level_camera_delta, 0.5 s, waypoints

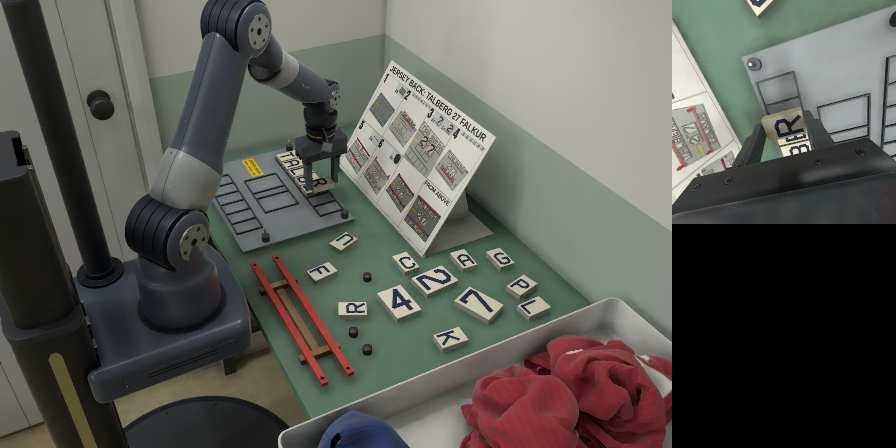R -34 855 1274, 0 100 1, -89 0 -45, 55. Base. Camera 925, 0 61 79, 100 0 0

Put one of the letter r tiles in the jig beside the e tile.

R500510499500501500490 B500500500
